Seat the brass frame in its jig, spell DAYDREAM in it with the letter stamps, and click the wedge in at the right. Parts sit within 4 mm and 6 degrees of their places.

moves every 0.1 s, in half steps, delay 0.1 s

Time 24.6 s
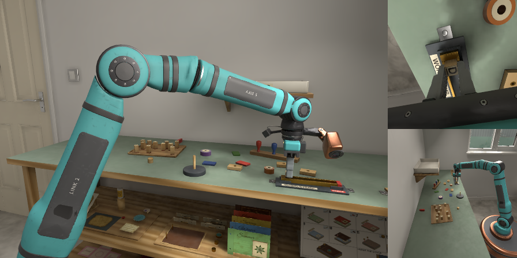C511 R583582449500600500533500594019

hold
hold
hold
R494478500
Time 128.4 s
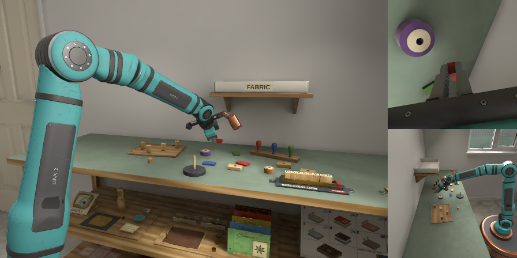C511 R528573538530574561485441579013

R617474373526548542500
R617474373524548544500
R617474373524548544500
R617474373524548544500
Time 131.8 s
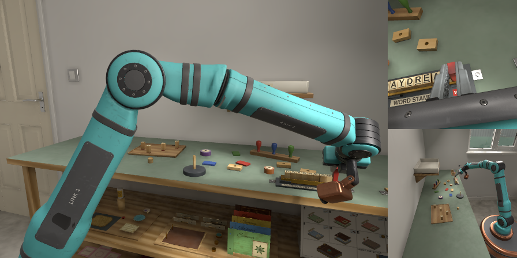C511 R617573438525563573595500468013

R497512500
R497510500
R499508499
hold
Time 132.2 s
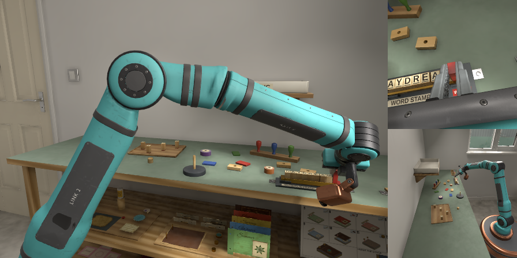C511 R617575438525563573595500468013

hold
hold
R499506499500500500500
R499512501
R500518503
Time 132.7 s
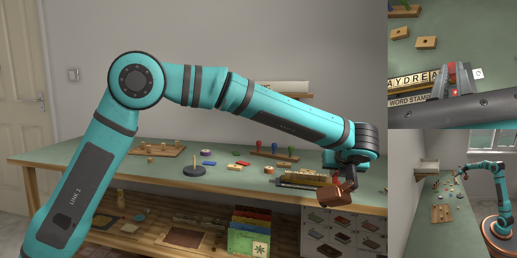C511 R617575438525563574595500468013

R500524506
R501526507
R501528507
hold
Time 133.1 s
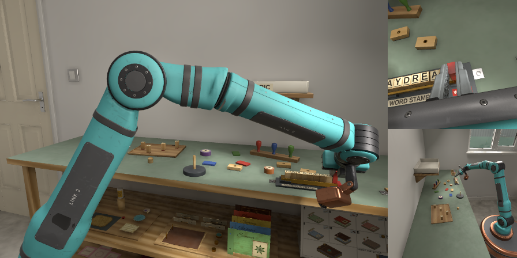C511 R617576438525562574595500468013

hold
R503518503
R500510500
R500502500
R500496497
R500494497
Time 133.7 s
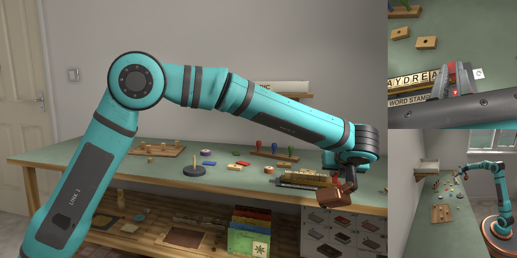C511 R617576438525562574595500468013

R497490497
R497490497
hold
hold
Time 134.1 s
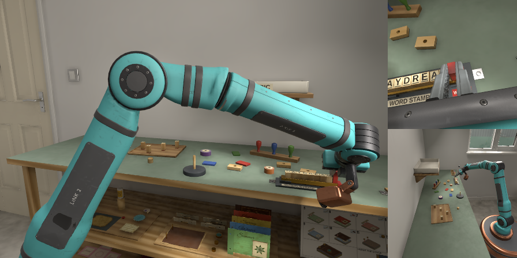C511 R617575438525563573595500468013

hold
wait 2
R497496497
R497500497
R499502499
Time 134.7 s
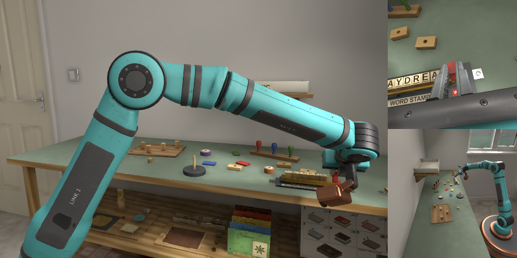C511 R617575438525563573595500468013

R499502499
R499502499
hold
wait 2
R499500499500500500522
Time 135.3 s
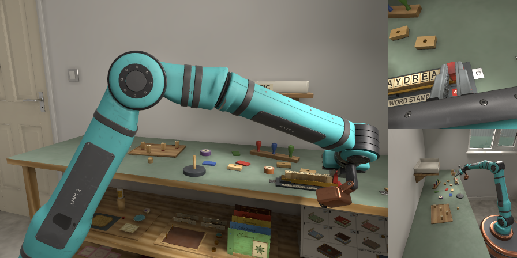C511 R617576438525563574595500468013

hold
hold
hold
R496490496499500501500
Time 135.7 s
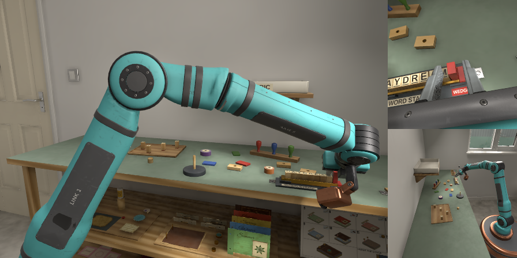C511 R617576438525563574595500468035

R493464484493500501500
R489428472486500506500
R484388459472500509500
R481362453458500514500
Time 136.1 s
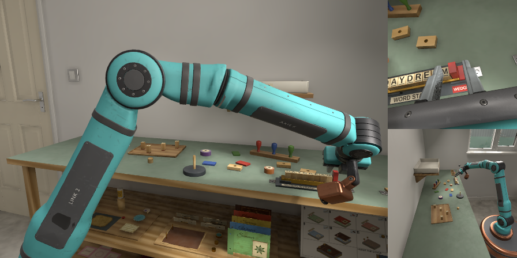C511 R616571436524566571595500468035

R483356452451500516500
R484368456451500516500
R490406468463500512500
R493444482
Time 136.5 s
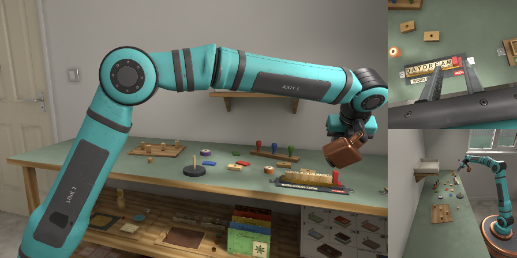C511 R614551429518582554595500468035

hold
R497490497496500501500
R497494497
hold
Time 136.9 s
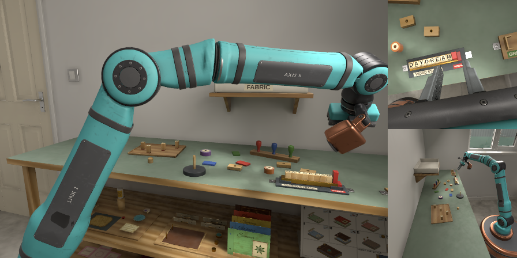C511 R613547428516586548595500468035

hold
hold
hold
hold
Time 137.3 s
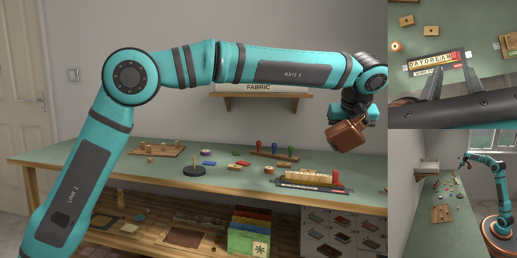C511 R613547428516586548595500468035

hold
hold
hold
hold
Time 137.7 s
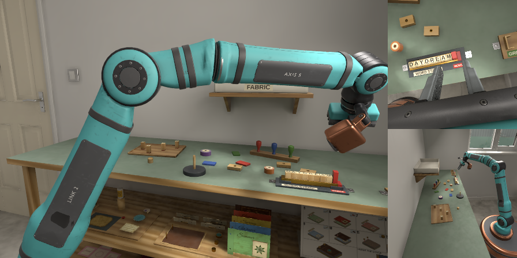C511 R613547428516586548595500468035

done
